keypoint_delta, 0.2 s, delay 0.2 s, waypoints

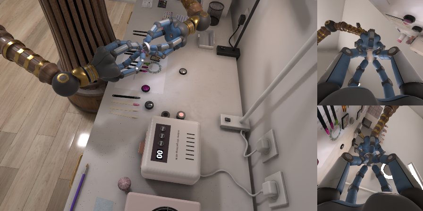R -45 535 588, 79 1 62, 18 -96 -22, 23, tips 0 -20 176, 20 1 177, -1 22 177, -25 1 178. L 2 535 624, -79 0 -61, 22 94 -27, 26, tips 0 23 177, 24 -2 177, -1 -23 177, -25 0 178. Camera 1442, 6 84 54, 100 -7 0

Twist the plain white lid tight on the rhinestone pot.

R504501506502494499499502501t500499501i498499499m500497499r507499497 L491501497495484506502512498t500493497i490502496m501508496r510500495
